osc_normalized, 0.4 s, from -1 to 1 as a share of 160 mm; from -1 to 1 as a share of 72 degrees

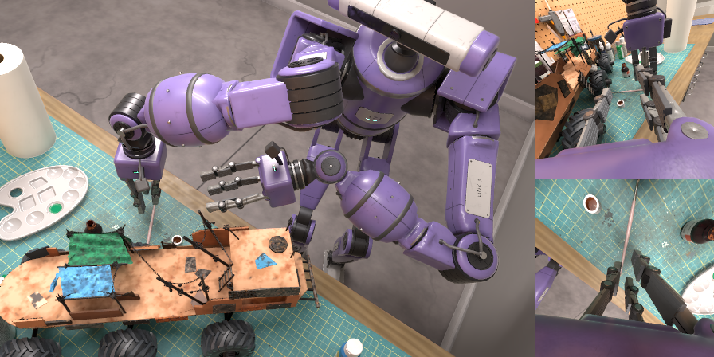R 449 -477 56, 0 0 -100, 22 -98 0, 14. L 454 -318 135, 36 -89 -27, -93 -37 0, 50. Camera 976 -155 875, -63 -7 -78, -23 97 9

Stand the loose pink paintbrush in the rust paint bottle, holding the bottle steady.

[0.014, 0.025, -0.124, -0.003, 0.004, 0.015, 0.78, 0.014, -0.035, -0.010, 0.000, 0.000, 0.000, 0.22]
